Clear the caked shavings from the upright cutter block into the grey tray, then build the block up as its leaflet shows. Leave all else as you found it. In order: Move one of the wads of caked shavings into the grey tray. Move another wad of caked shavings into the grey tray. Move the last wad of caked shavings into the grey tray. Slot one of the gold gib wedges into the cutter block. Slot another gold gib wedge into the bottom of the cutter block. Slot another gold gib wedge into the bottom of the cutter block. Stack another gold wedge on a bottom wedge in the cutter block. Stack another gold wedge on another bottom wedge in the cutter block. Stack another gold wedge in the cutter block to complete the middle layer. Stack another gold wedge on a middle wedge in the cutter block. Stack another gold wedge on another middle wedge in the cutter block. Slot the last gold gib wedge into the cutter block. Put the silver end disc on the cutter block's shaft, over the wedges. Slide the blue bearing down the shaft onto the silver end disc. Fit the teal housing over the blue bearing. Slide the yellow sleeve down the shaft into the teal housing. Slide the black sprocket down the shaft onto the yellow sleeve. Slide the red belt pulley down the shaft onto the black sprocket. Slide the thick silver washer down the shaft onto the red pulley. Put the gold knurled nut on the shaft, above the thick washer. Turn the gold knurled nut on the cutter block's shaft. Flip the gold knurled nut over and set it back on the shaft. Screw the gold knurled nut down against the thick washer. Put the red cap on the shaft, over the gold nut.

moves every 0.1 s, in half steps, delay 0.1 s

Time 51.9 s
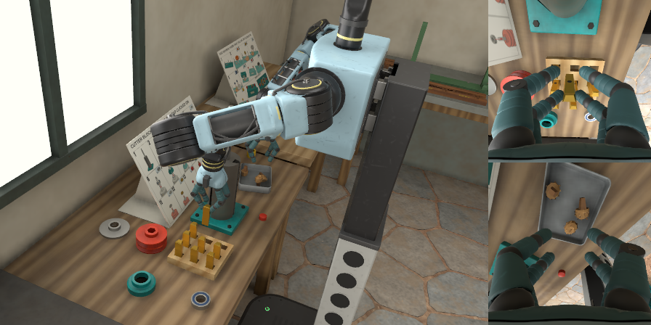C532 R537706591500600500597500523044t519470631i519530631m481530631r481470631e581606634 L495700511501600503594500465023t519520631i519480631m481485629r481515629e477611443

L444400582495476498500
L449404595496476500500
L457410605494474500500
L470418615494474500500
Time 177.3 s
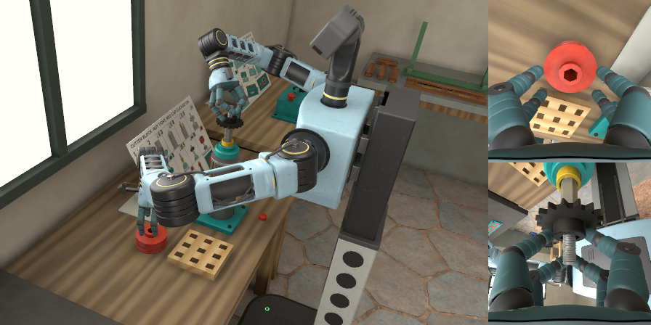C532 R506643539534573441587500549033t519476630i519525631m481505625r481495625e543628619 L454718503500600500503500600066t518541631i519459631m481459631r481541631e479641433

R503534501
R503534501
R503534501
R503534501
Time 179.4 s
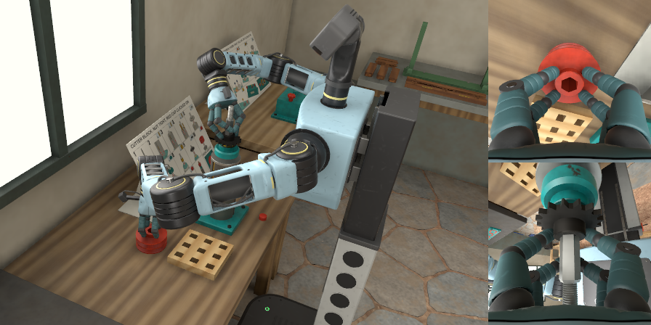C532 R506657539534573441587500549033t519476630i519525631m481505625r481495625e545634620 L454725503500600500503500600026t518522629i519480629m481480629r481520629e478645435

L503500501t500508502i500489502m500489502r500511502
Lt500503500i500494501m500494501r500506501
Li500498500m500498500r500502500
hold
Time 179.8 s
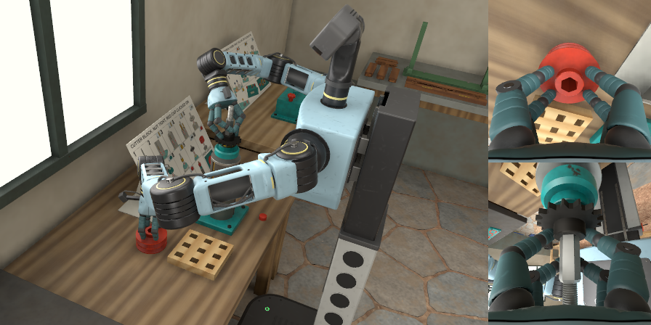C532 R506657539534573441587500549033t519476630i519525631m481505625r481495625e545635620 L454725503500600500503500600039t518527631i519472631m481472631r481528631e478645435

Lm500501500
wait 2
Rt500513497i500479493m500492496r500508496 Lt500489500i500512500m500512500r500488500
Rt500501500i500501500m500499500r500499500
Rt500498500i500502500m500502500r500498500 Lt500488500i500512500m500512500r500488500
Rt500496500i500504500m500504500r500496500 L503500501t500497500i500503500m500504500r500497500
Rt500490500i500510500m500518503r500483503 L503500501t500493497i500512495m500512495r500489495
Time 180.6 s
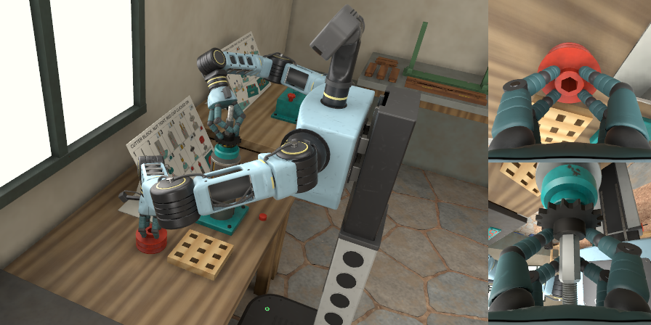C532 R506657539534573441587500549036t519474631i519527631m481506626r481493626e545634620 L454725503500600500503500600022t518519631i519481631m481480631r481518631e478645435

Rt500487500i500512500m500523505r500478505 Lt500485492i500525487m500525487r500477488
Rt500492500i500506500m500522504r500478504 Lt500479489i500533481m500533481r500469482
Rt500499500m500515503r500485503 Lt500485494i500524489m500522490r500479490
Rm500509501r500491501 Lt500486494i500524488m500523489r500478489
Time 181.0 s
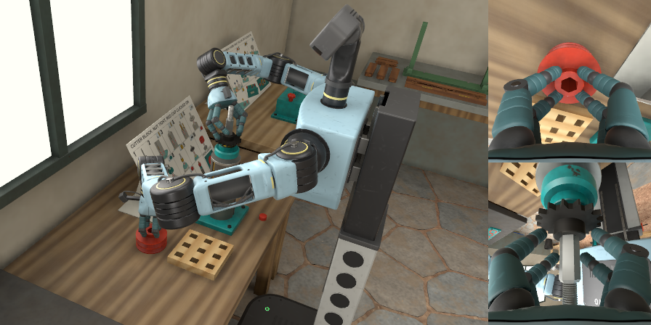C532 R506657539534573441587500549057t519462631i519536631m481525630r481475630e545634620 L454726503500600500503500600017t519516629i519483630m481484630r481516630e478645435

R504500500 Lt499489496i500520491m500519492r500481492
R497496512e503494503 Lm500519491r500481491
R487490536501502502500m500502500r500498500e507492506
R479490568504510505500e523486518 L503486501
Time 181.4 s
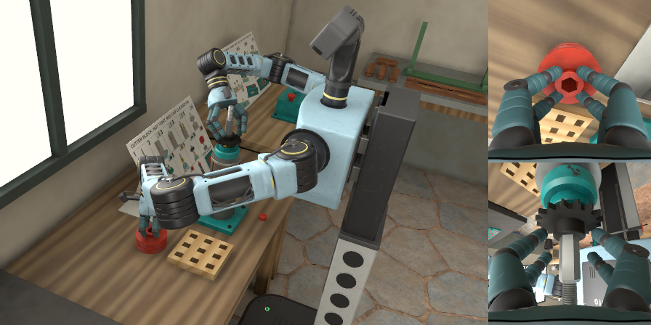C532 R506657539534573441587500549055t519465631i519535631m481534631r481466631e545634620 L454726503500600500503500600017t519516629i519483630m481484630r481516630e478645435

R480498597510520509500e547486534 L506464504
R487514618517530510500 L513434510498502501500t499487495i500522490m500521490r500479490
R498530629522536510500 L523406518498504501500t499485494i500525488m500524488r500476488
R505546630524538510500 L534384525500506500500t499483492i500528485m500527486r500473485
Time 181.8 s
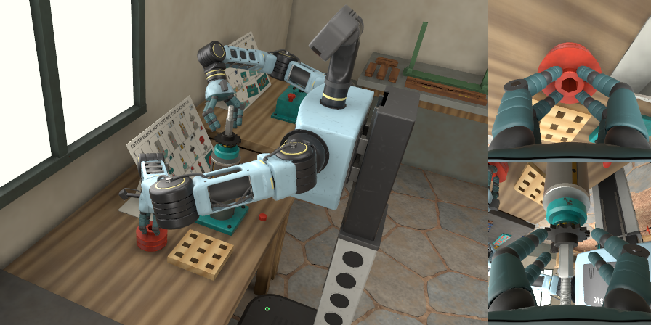C532 R502657552526577441591501541055t519465631i519535631m481535631r481465631e551632624 L454722504500600500503500600017t519516629i519483630m481484630r481516630e478644435

R511558630523536508500 L541368530500508500500t499482492i500530484m500528485r500472484
R514566626524536505500e590506534 L544362533500510500500
R518570625523534503500e583504526 L545360535499510498500
R520572624525534502500e585502521 L548360536499510498500e491446525
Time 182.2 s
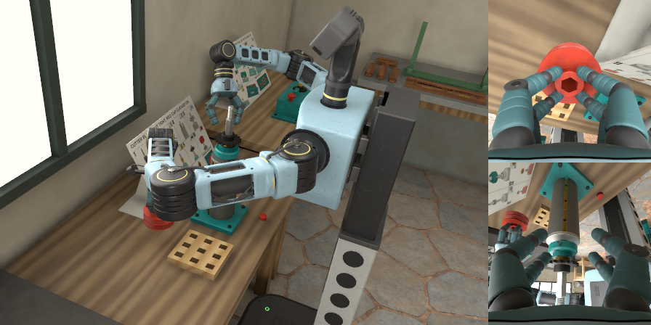C532 R503665573511584447598501522055t519465631i519535631m481535631r481465631e566634631 L460703508500600500507500600016t519516629i519483630m481484630r481515630e478637434

R522572625525534502500 L548358536499510498500e490444533
R522572623525534502500 L548358536500510500500e492442532
R522574623524534501500 L547358534500508500500e493442540
R518574620525534498500 L547358534499508498500
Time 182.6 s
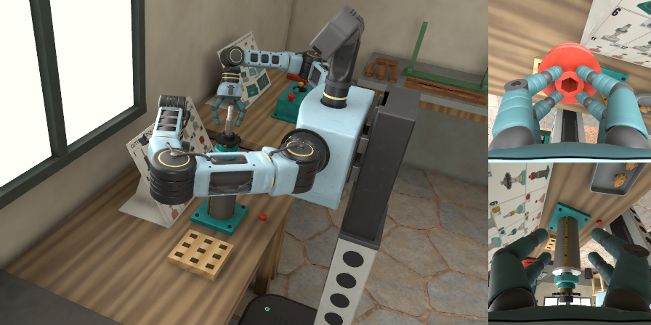C532 R505677593501590457600501503055t519465631i519535631m481535631r481465631e579634634 L467682514500600500513500599016t519516629i519483630m481484630r481515630e476629438

R514578620525536498500 L547358534499508498500
R506582617525536498500 L548358536499510498500
R496586613527536497500 L548358536500510500500e507426552
R484592607526536495500 L552360536502510499500e516412552
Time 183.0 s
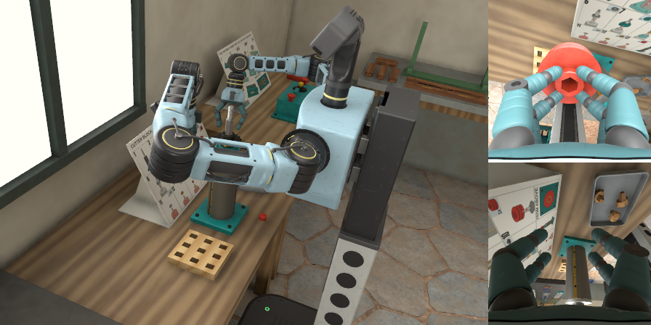C532 R507689613494595469599501484054t519465631i519535631m481535631r481465631e587636635 L474660520500600500517500599016t519516629i519483630m481484630r481515630e476620444

R472596599526534494500 L555362538502510499500e527398549
R461602588525534492500 L558366540501510497500i501530483m501528484r501472484e537392552
R448606576525532492500 L564370544500510500500i501530483m501528484r501472484e547394554
R438608563524532490500 L574380551500510500500i501530483m501528484r501472484e555396559
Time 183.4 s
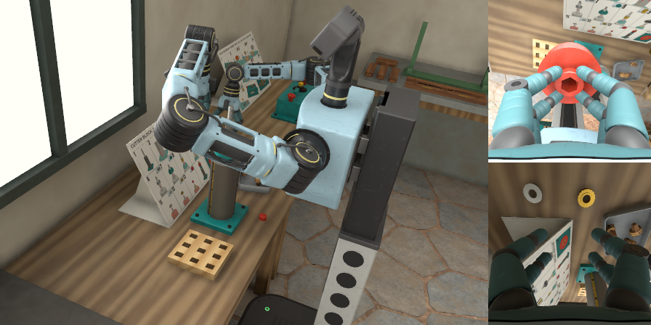C532 R503704630493598482594500466054t519465631i519535631m481535631r481465631e583639634 L482639526501600500522500597016t519516629i519483630m481484630r481515630e479605452

R430606551524528490500 L585394557500512500500i501529483m501528484r501472484e557412567
R433592537522524491500 L590418560500512500500i501529484m501528485r501472485e551434570
R442572522519518494500 L591448557500510500500i501529484m501528485r501472485e541458567
R459548511516512496500 L579478547502508499500i501529484m501528485r501472485e527478554
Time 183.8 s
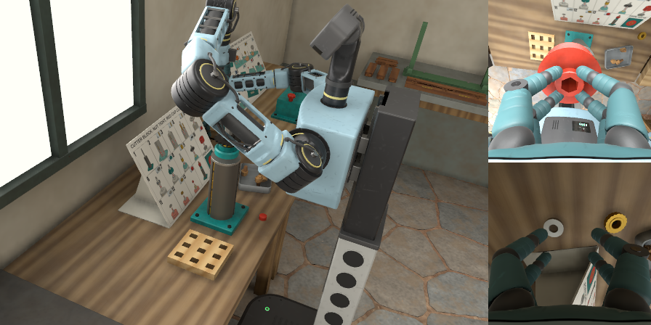C532 R493721640498600493588499452054t519465631i519535631m481535631r481465631e567645630 L494622535501600500529500596016t519516629i519484630m481484630r481515630e487590463

R477526501 L556504530i501529484m501528485r501472485e515492535
L533514516i501529484m501528485r501472485
R496502495 L515514505i501529484m502528485r502472485
L506506500i502529483m502528484r502472484
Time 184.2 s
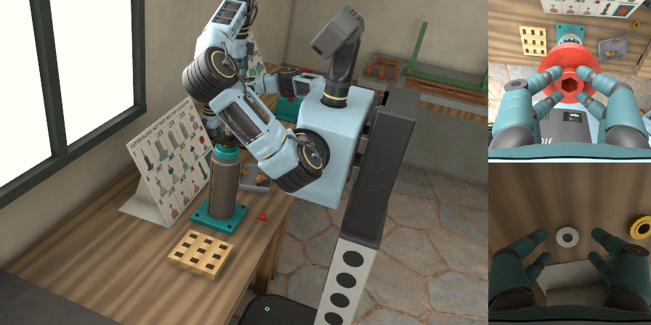C532 R488727642500600499585500447054t519465631i519535631m481535631r481465631e560648627 L504620542501600500532500595016t519516629i519484630m481484630r481515630e491587469

Li502529483m502528484r502472484
Li502529484m502528485r502472485
Li502529484m502528485r502472484
R501498497 Li502529484m502528485r502472484
Li502529484m502528485r502472484
Li502529484m502528485r502472485
L501496493i502529484m502528485r502472485
Li502529484m502528485r502472485
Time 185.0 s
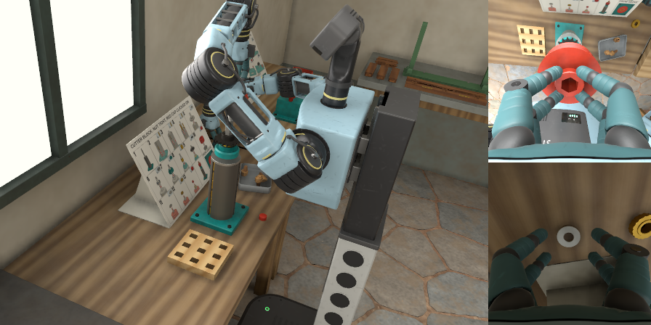C532 R488728642500600500585500447054t519465631i519535631m481535631r481465631e560648627 L505622542501600500532500595016t519516629i519484630m481484630r481515630e491588470

Li502529484m502528485r502472485
Li502529484m502528485r502472485
Li502529484m502528485r502472485
Li502529484m502528485r502472485
Lt498483492i502529483m502528484r502472484
L500498496i502529483m502528484r502472484
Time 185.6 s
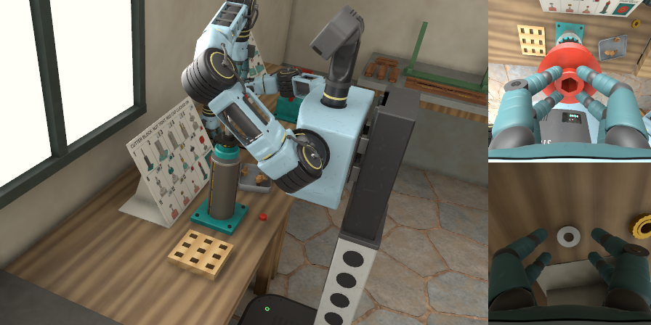C532 R488728642500600500585500447054t519465631i519535631m481535631r481465631e560648627 L505622542501600500532500595016t519516629i519484630m481484630r481516630e491588469

L500512496499500503500i502529484m502528485r502472485
L500532496499498503500i502529484m502528485r502472485
L501552497i502529484m502528485r502472485
L501564497i502529484m502528485r502472485
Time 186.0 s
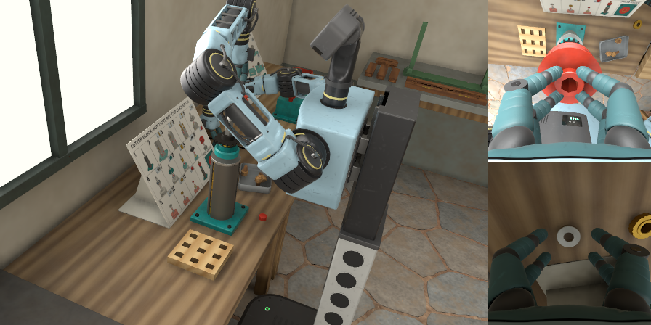C532 R488728642500600500585500447054t519465631i519535631m481535631r481465631e560648627 L505625542500600499531500595016t519516629i519484630m481484630r481515630e490588469

L503558497i502529484m502528485r502472485
L503550497i502529484m502528485r502472485
L503538497i502529484m503528485r502472485
L502534495i502529483m503528484r503472484
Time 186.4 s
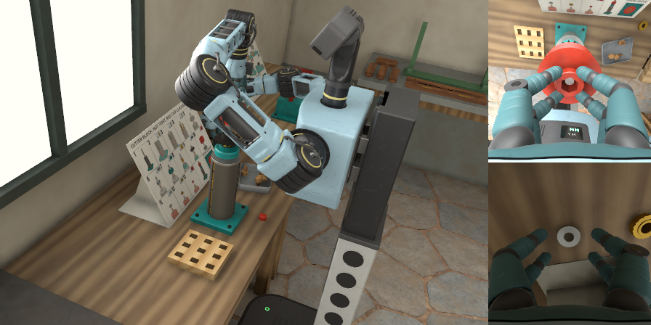C532 R488728642500600500585500447054t519465631i519535631m481535631r481465631e560648627 L505634542500600499531501595016t519516629i519484630m481484630r481515630e488591468

L500532496i503529483m503528484r503472484
L500534496i503529484m503528485r503472485
L501534497i503529484m503528485r503472485
L501534497i503529484m503528485r503472485
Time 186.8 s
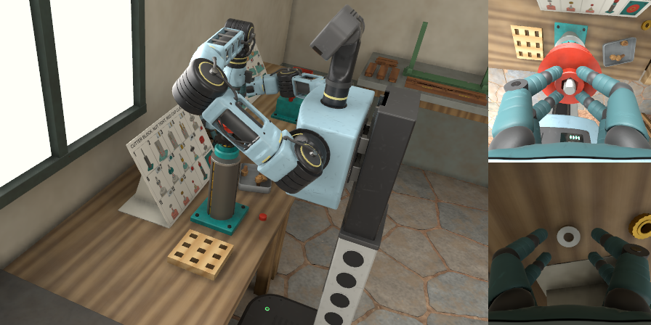C532 R488728642500600500585500447054t519465631i519535631m481535631r481465631e560648627 L505640542500600500531500595016t519516629i519484630m481484630r481515630e486594468

L501528497i503529483m503528484r503472484
L501524497i503529483m503528484r503472484
L500516496i503529484m503528485r503472485
Li503529484m503528485r503472485
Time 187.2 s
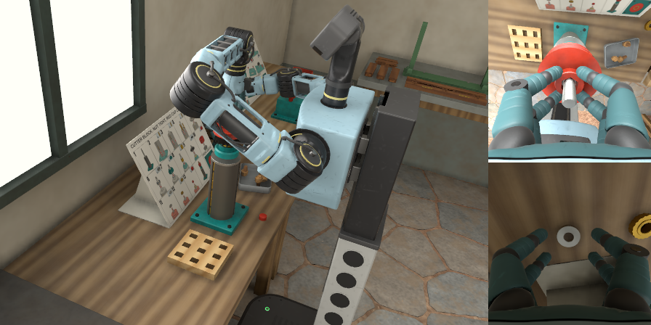C532 R488728642500600500585500447054t519465631i519535631m481535631r481465631e560648627 L505646542500600499531500595016t519516629i519484630m481484630r481515630e485596468

Li503529484m503528485r503472485
Li503529483m503528484r503472484
Li503529483m503528484r503472484
Li503529483m503528484r503472484
R501500497t500505500i500495500m500495500r500505500 Li503529483m503528485r503472484
R498514496 Li503529483m503528485r503472484
R496530495t500505500i500495500 Li503529484m503528485r503472485
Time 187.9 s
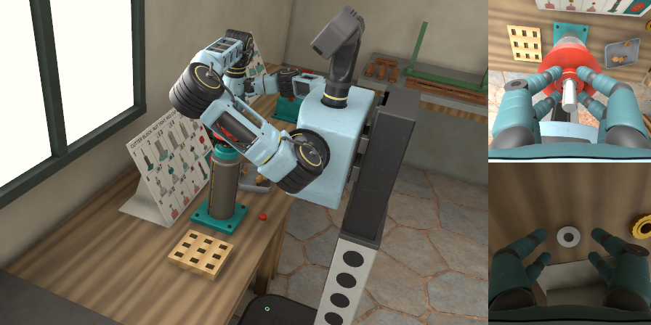C532 R488728642500600500585500447053t519465631i519535631m481534631r481465631e560648627 L505646542500600500531500595016t519516629i519484630m481484630r481516630e484596468

R496538495t500505500i500495500m500495500r500505500 Li503529484m503528485r503472485
R498538496t500503499i500495499 Li503529483m503528485r503472484
R500526496t500510498i500484496m500484497r500516497 Li503529483m503528485r503472484
R501514497t500503499i500494499m500495499r500505499 Li503529483m503528485r503472484
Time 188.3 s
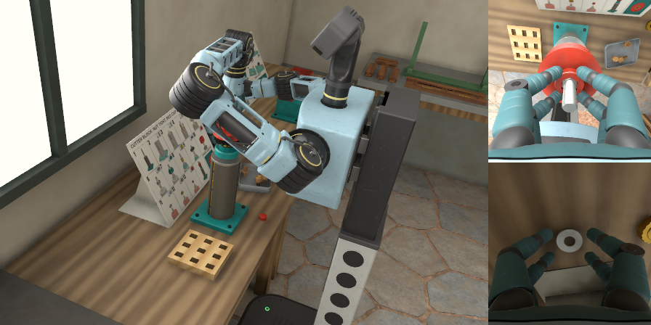C532 R487733641500600500585500447041t519472631i519529631m481529631r481471631e557651625 L505646542500600500531500595016t519516629i519484630m481484630r481516630e484596468

Rt500511498i500484496m500484496r500516496 Li503529483m503528485r503472484
Rt500496502i500506502m500506502r500494502 Li503529483m503528485r503472484
Rm500507502 Li503529483m503528485r503472484
Ri500511502m500511502r500490502 Lt498483493i503529483m503528485r503472484
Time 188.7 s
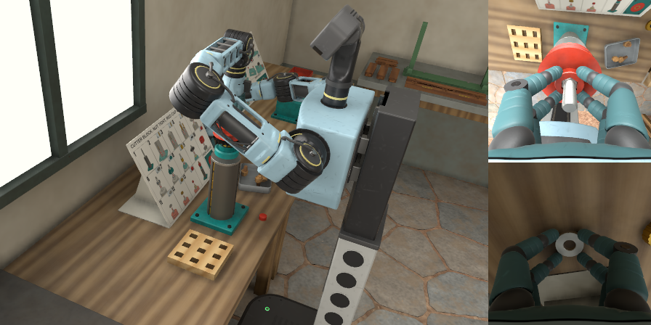C532 R487735641500600500585500447021t519480630i519517629m481518629r481482629e557652624 L505646542500600500531500595016t519516629i519484630m481484630r481516630e484596468

Rt500497500i500506501m500506501 Li503529483m503528485r503472484
Rm500502500r500498500 Li503529483m503528485r503472484
R500496496 Li503529483m503528485r503472484
Li503529483m503528485r503472484
R500496494 Li503529483m503528485r503472484
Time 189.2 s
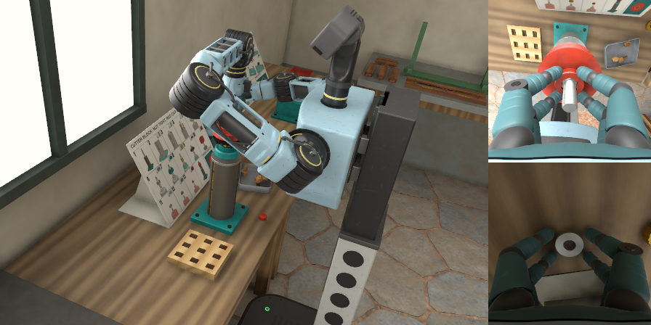C532 R487735641500600500585500447038t519473631i519527631m481527631r481473631e557652624 L505646542500600500531500595016t519516629i519484630m481484630r481516630e484596468

R500496496 Li503529483m503528485r503472484
Li503529483m503528485r503472484
Li503529483m503528485r503472484
Li503529483m503528485r503472484
Li503529483m503528485r503472484
Rt500511500i500489500m500489500r500511500 L501500497t499490496i502517492m502516493r502483492
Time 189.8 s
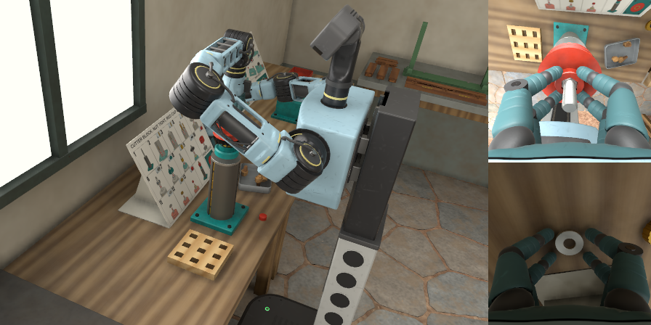C532 R487735641500600500585500447038t519473631i519527631m481527631r481473631e557652624 L505646542500600500531500595016t519516629i519484630m481484630r481516630e484596468

Rt500512500i500488500m500488500r500512500 Lt500499500i500502500m500502500r500498500
Rt500512500i500488500m500488500r500512500 Lt500502500i500498500m500498500r500502500
Rt500501499i500499499m500499499r500501499 Lt500504500i500496500m500496500r500504500
Rt500501499i500495498m500496498r500504498 Lt500508500i500493500m500492500r500508500
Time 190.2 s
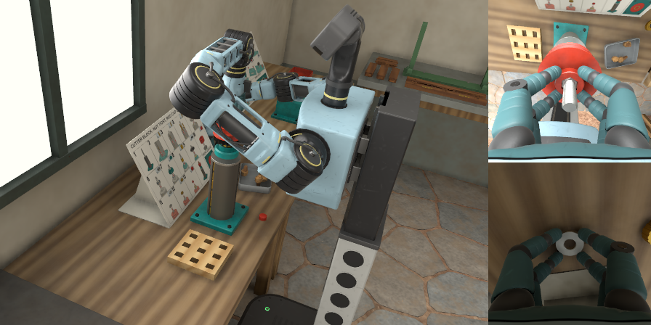C532 R487735641500600500585500447019t519483631i519518632m481517631r481483631e557652624 L505646542500600500531500595020t519518630i519481630m481482630r481518630e484596468

Rt500502498i500494497m500496497 Lt499510500i500491500m500491500r500510500
Rt500506499i500491498m500492498r500508498 Lt500508501i500490501m500491501r500511501
Rt500505499i500493498m500494499 Lt500503501i500491501r500510501
Rm500495499 L503490497m500497501
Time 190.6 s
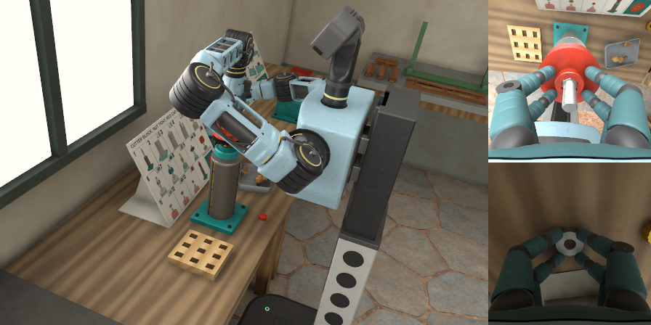C532 R487735641500600500585500447013t519485630i519515630m481514629r481486630e557652624 L505646542500600500531500595039t519528630i519473630m481473631r481527630e484596468

Rt500503499i500494498m500495498r500505498 L505472496501500502500t500500501i500498500m500500501r500503500e509484496
R501492497t500504499i500493498m500494498r500507498 L516458491503502503500t500495499i500510498m500509498r500490498
R506470498498500501500t500505498i500491497m500492497r500508497 L536458483504506505500t500490498i500519496m500517496r500481496
R517444493497498503500i500490496m500491496r500509496e530468524 L557470471506512508500t500501500i500502500m500499500r500498500
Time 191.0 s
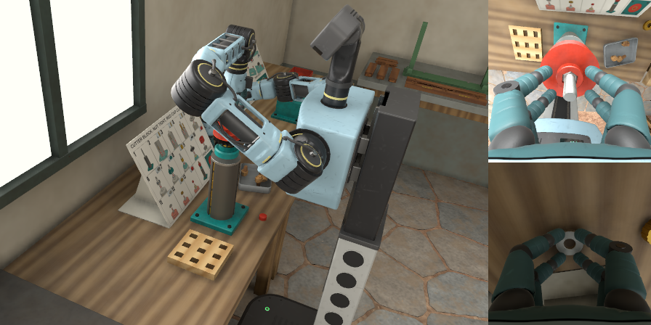C532 R487734641500600500585500447011t519487630i519514630m481513629r481487630e557652624 L506642541499600500531500595036t519526631i519473630m481475631r481527630e485594468

R536414487495496504500t499505498 L580490458509520511500t500504501
R551394476494492507500t499506498i500489496m500490496r500511496 L588514447514528512500r500508502
R559380464493490505500t499507497i500487495m500488495r500512495 L584544443517536510500i500495501
R558374452495488504500t499508497i500486494m500486495r500514494 L571574446518546506500m500498500
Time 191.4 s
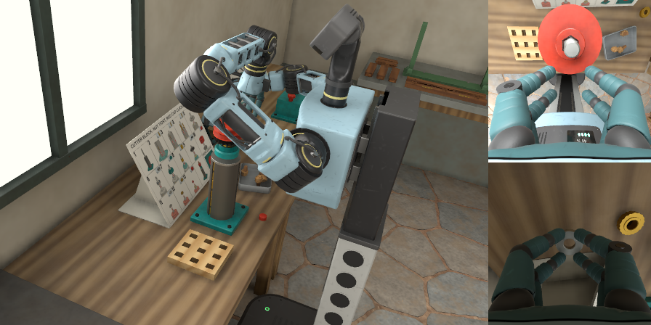C532 R492722639497600498586502449010t519487630i519513630m481513629r481487630e565646629 L518641535493600507542497591037t519527631i519474630m481473631r481526630e487590464

R550372438496488502500t499509496i500485493m500486494r500515493 L556602457518556501500
R541374426497488499500 L548620475514564496500e466554491
R533376419499488498500 L547626498511570495500
R527380410499486498500e515466505 L552626519508572494500
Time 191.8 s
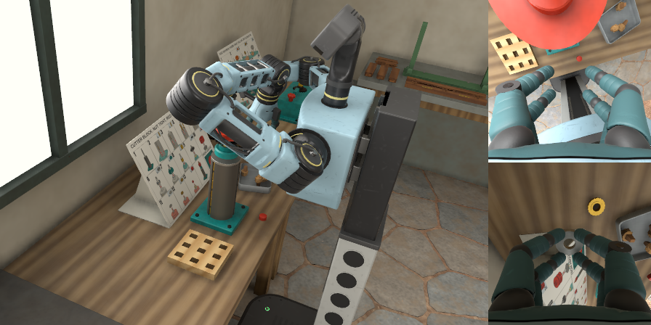C532 R499702629495600497589503455010t519487630i519513630m481512630r481487630e577639634 L526657530495598517567490574039t519527631i519473631m481472631r481527631e484596460

R522382404501486497500e501464502 L553624538507572497500
R516386400500484496500 L553622549508572499500
R512388395500484496500 L548624551512572502500
R509390394500484496500 L541626546515572505500
